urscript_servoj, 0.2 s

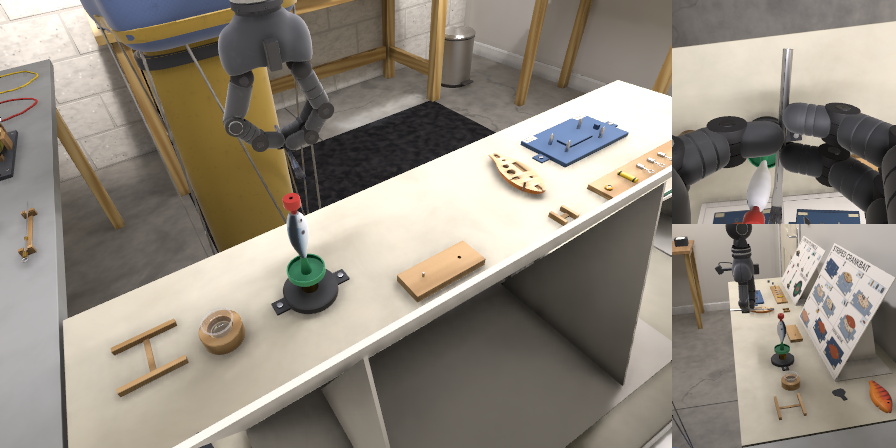R joints 108 23 -116 129 -66 1 112, 546 -42 194, 0 0 -100, 16 99 0, 0, tips 0 -12 158, 15 9 160, -15 8 160. Torso joints 827. Base. Camera 1037 -197 484, -68 30 -66, 48 87 -10
servoj([1.8835, 0.4043, -2.0223, 2.2519, -1.1475, 0.0232, 1.9501])
rq_move(255)
set_thumb([0.000, -0.012, 0.158])
set_index([0.015, 0.009, 0.160])
set_middle([-0.015, 0.008, 0.160])
set_torso([0.827])
set_base([0.000, 0.000, 0.0000])

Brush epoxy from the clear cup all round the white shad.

servoj([1.8444, 0.4032, -2.0276, 2.2357, -1.1454, -0.0180, 2.0921])
rq_move(254)
set_thumb([0.000, -0.006, 0.155])
set_index([0.015, 0.002, 0.156])
set_middle([-0.015, 0.000, 0.155])
set_base([0.000, 0.000, -0.0002])
